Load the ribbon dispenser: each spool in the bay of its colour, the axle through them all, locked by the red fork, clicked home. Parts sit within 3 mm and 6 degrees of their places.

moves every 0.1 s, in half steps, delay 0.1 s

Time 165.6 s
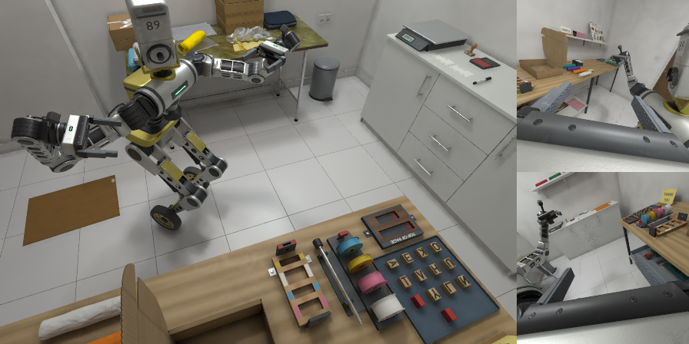C549 R399641401593529522519513403110e323684421 L498628490435507424424498565110e499678565

hold
R500496500 L500496500
R500486500e500486500 L500486500e500486500
R500472500e501470502 L500472500e500470500
R500460500e499458503 L500458500e500458500
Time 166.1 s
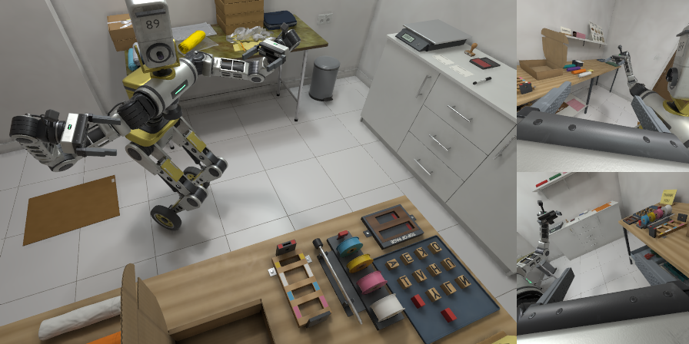C549 R399638401593529522519513403110e323683421 L498625490435507424424498565110e499677565

R500450500e501452497 L500450500e501452497
R500448500e502452495 L500448500e501450497
R500452500e501454497 L500452500e500452500
R500454500e499454498 L500456500e500456500
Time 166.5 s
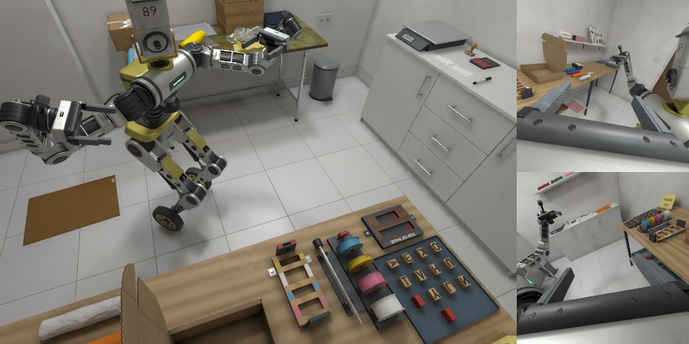C549 R399627401593529522519513403110e323673420 L498614490435507424424498565110e499666565

R500460500e500460500 L500462500e500462500
R500462500e500462500 L500462500e500462500
R500464500e500464500 L500462500e500462500
R500466500e501466502 L500466500e500464500
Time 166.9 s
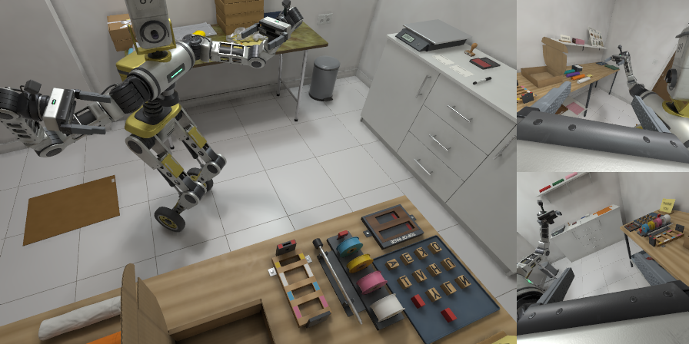C549 R399618401593529522519513403110e323664420 L498605490435507424424498565110e499657565

R500462500e501460502 L500462500e500462500
R500462500e497460503 L500462500e499460503
R500472500e496468508 L500472500e499468504
R500486500e498482505 L500486500
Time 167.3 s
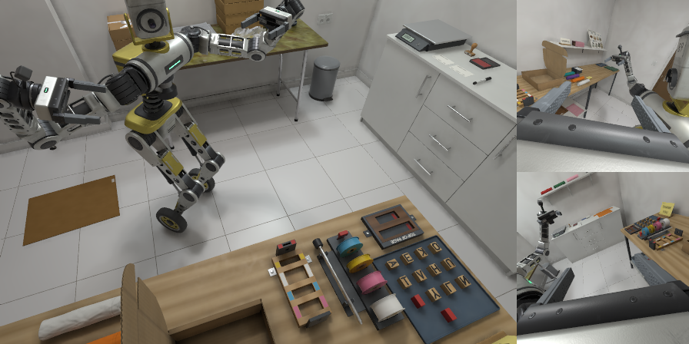C549 R399609401593529522519513403110e323653421 L498597490435507424424498565110e499647565

hold
hold
hold
hold
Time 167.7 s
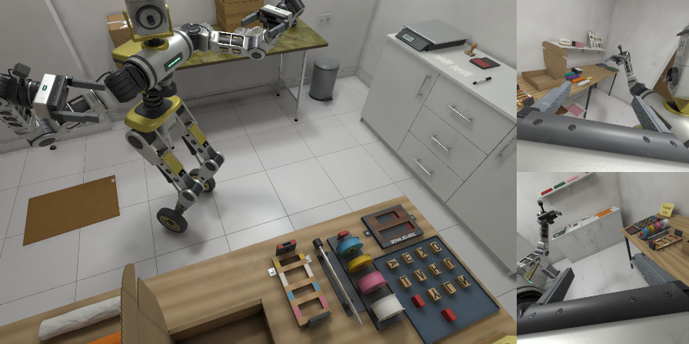C549 R399609401593529522519513403110e322653421 L498596490435507424424498565110e499647565

hold
B504500500
B514500501
B528500501
B540500502
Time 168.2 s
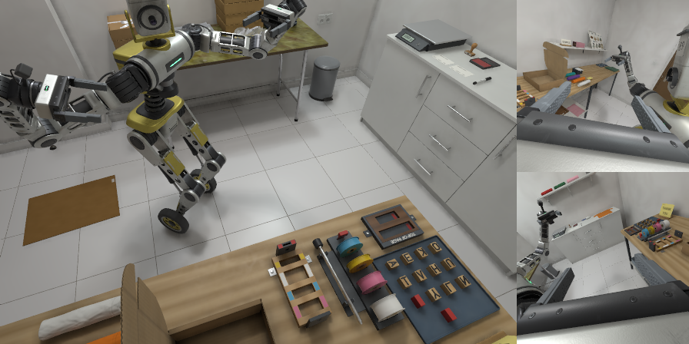C549 R402609400593529522519512403110e325653420 L501596489435507424424499565110e501646565

B549500502
B556500503
B561500503
B562500503
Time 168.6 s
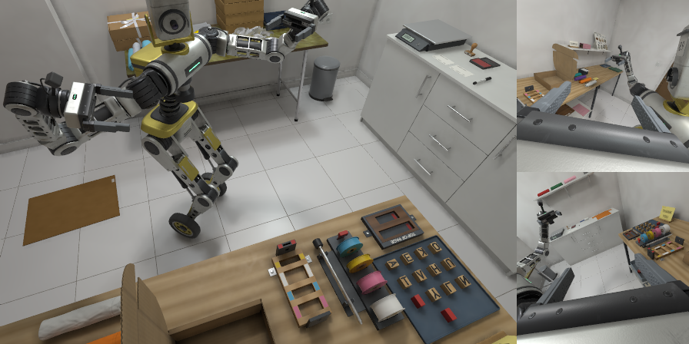C549 R424609391593529523520513403110e345653412 L522596481436507424423498564110e520646557

B560500503
B556500503
B549500502
B540500501
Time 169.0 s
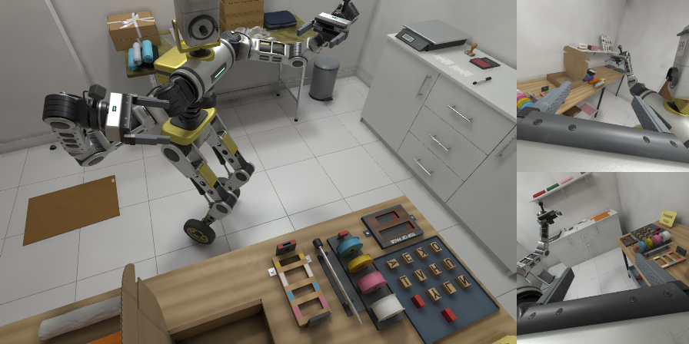C549 R452609380593529524521513403110e375653399 L549597470437507423423498563110e549646546

B529501501
B517501501
B506500499
B502499493
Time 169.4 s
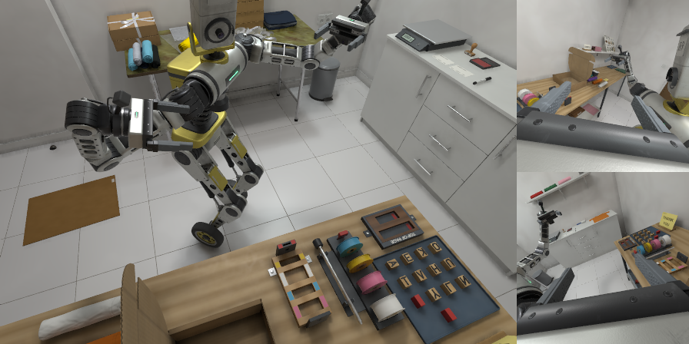C549 R461609377593529524521513403110e384653396 L558597468437507423423498563110e557646543

B505500484
B511500475
L504502499 B516500466
R499500498 B519499458
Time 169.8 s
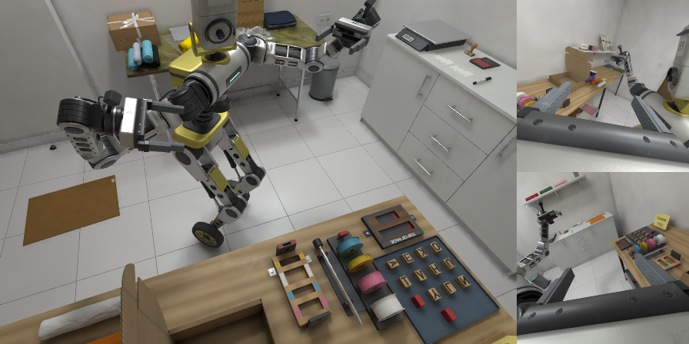C549 R456609376594529518515513402110e381653398 L558596461432507427426498568110e561646538

B523499450
L499500498 B526499443
B528498436
R500502500 L499500498 B530498431
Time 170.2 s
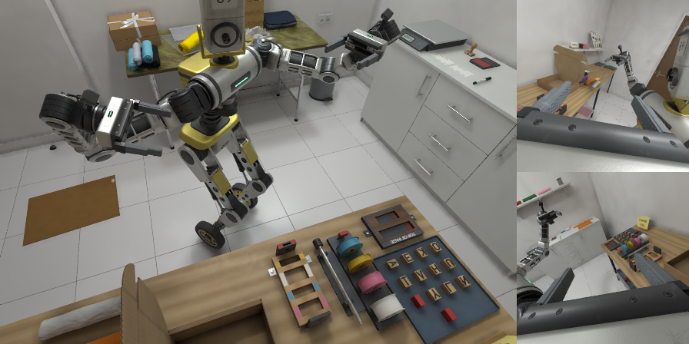C549 R446609372596529503499513401110e376653405 L561596439421507439438498579110e575646516

B532498427
R500500500 B533498424
B534497422
B535497421
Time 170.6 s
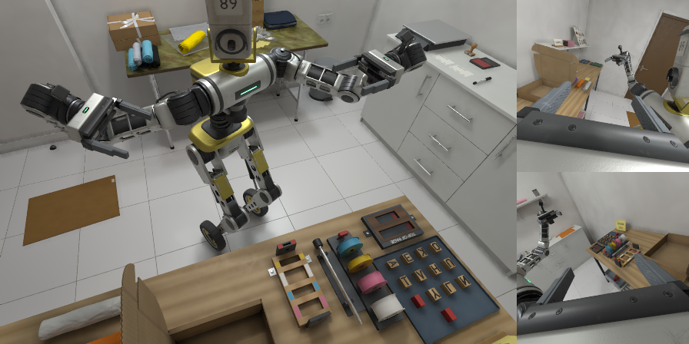C549 R431609369594529481477513404110e370653417 L558596408409507458458498591110e589646481

B535497421
R500500500 B534498422
B533498424
B531498427
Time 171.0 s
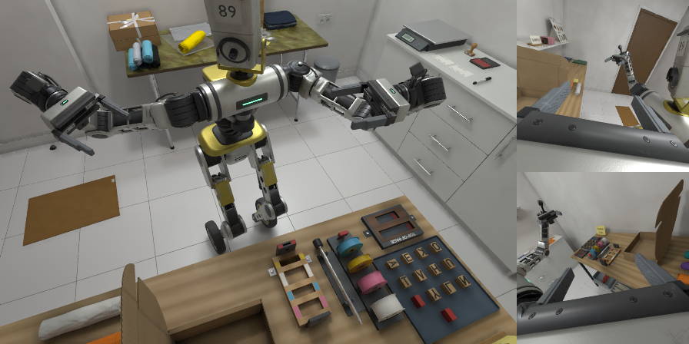C549 R412609371585529456451513414110e367653435 L545596374401507484484498599110e595646431

B530498432
B528498437
B525498443
B521499451
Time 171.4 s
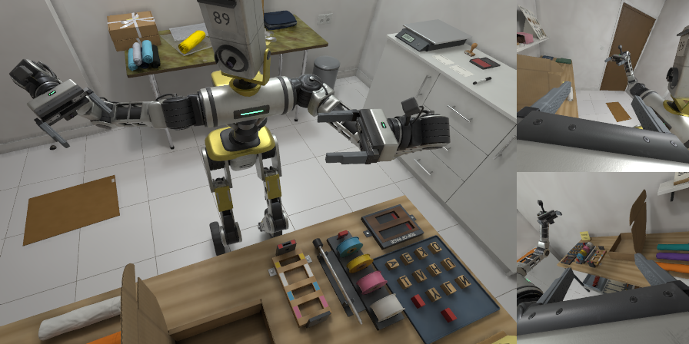C549 R401609374576529442437513424110e368653444 L532596354400507502502498600110e592646405

R500500500 B518500459
L503500501 B515500466
R502500499 B511500475
B507500484
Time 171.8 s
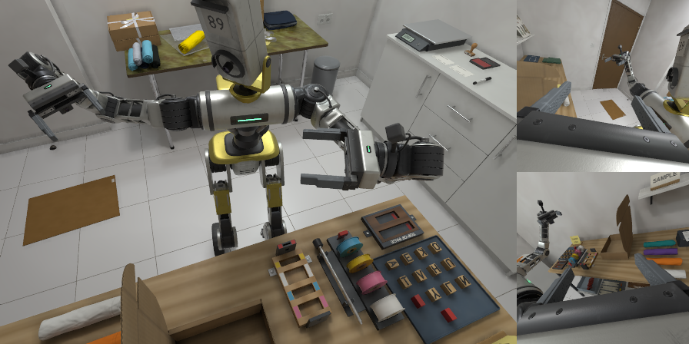C549 R394609378568529433428513432110e369653452 L521596342401507514514498599110e586646383

R502500499
R502500499 L503500501
hold
hold
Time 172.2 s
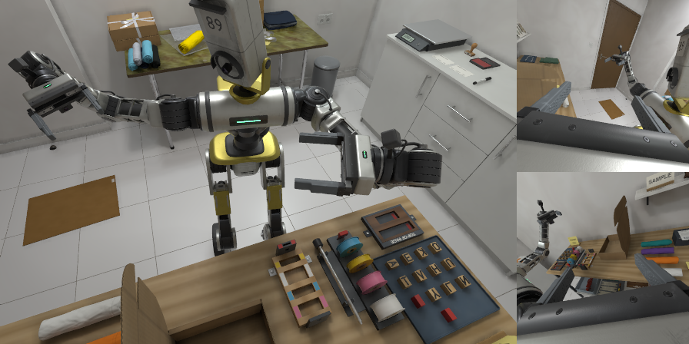C549 R393609378567529432427513433110e370653454 L520596341401507516516498599110e585646379

hold
L509514497505490496500
L520530495511480490500
L530546494518472485500
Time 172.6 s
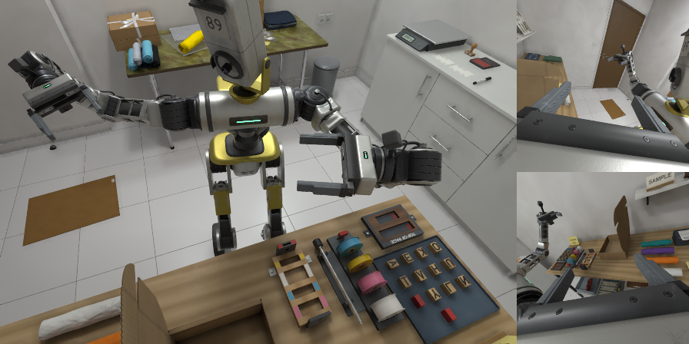C549 R393609378567529432427513433110e370653454 L521599340401509511510495599110e587647380

L537558489522464484500
L543564489523460481500
L543566491524460479497
L543566489524460479500
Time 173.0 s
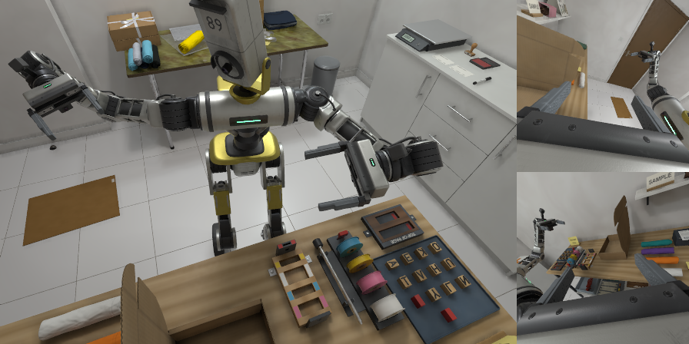C549 R393609378567529432427513433110e370653454 L530611338404522486481480596110e598651390

L545566489525460481500
L548566492525460481500
L549566494524460479500
L546568492524460479500
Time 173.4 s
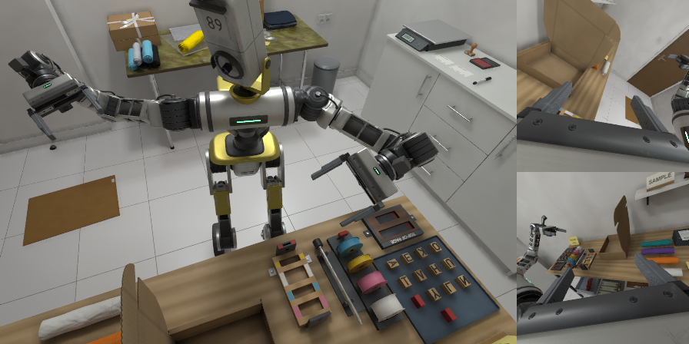C549 R393609378567529432427513433110e370653454 L540626336417541463449468580107e609651403

L548568492524458479497
L549566494524458479500
L550564497525460481500
L550566497525460481500
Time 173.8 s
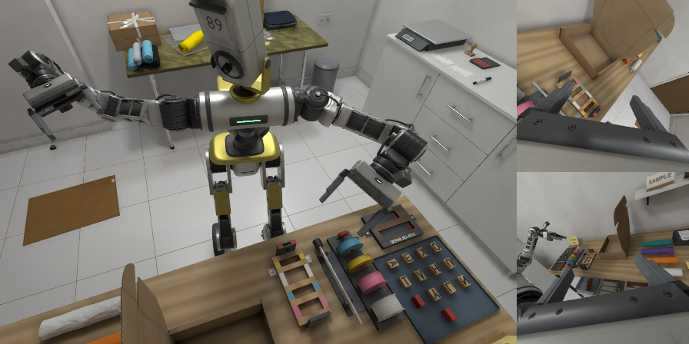C549 R393609379567529432427513433110e370653454 L550641334439561450422466553104e614648413

L552566497524460479500
L551566499524460479500
L551564499526458478497
L551564499526458478500
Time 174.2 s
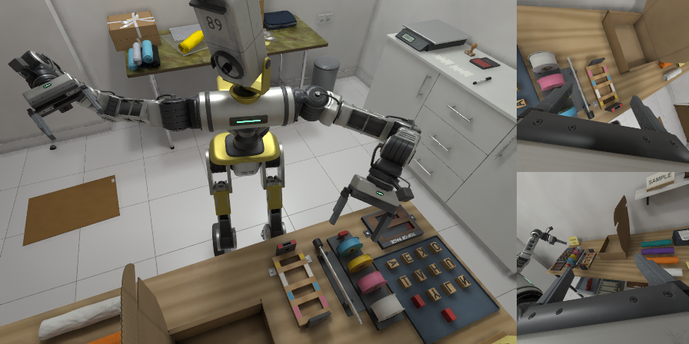C549 R393609378567529432427513433110e370653454 L562656334466579448406472520104e616646416

L549564502525458481500
L550564504525460481500
L550564504524460479500
L546570503522462479500
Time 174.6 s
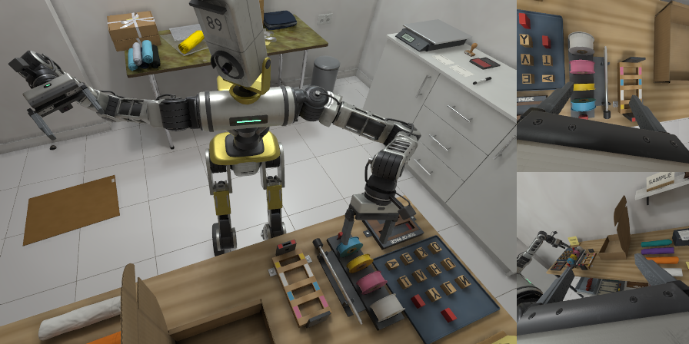C549 R393609379567529432427513433110e370653454 L573670334494591459402487485101e614647413

L539572503519468483500
L524562502511480490500
L507546502
L501528502
